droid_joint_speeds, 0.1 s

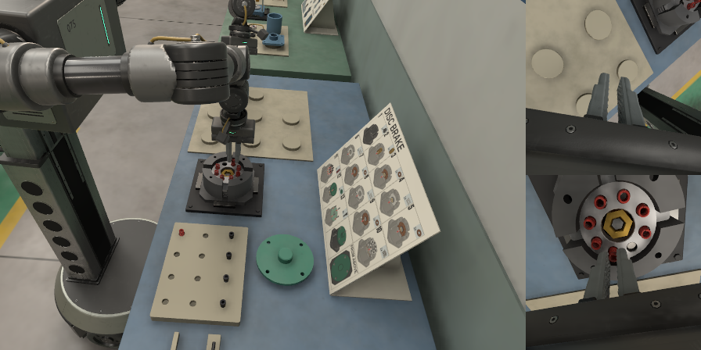R joints 99 3 -113 98 -66 6 92, 476 -34 87, 0 0 -100, -100 -5 0, 10. L joints 104 54 -104 123 -58 13 119, 451 228 187, 2 -44 -90, -69 -66 31, 12. Torso joints 786. Base. Camera 583 -790 769, -2 72 -70, 99 9 6

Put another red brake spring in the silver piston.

[0.00, -0.02, 0.01, -0.02, -0.01, 0.01, 0.00, 0.95, 0.00, 0.01, 0.00, 0.00, 0.00, 0.00, 0.00, 0.89, 0.000, 0.000, 0.000, 0.00]
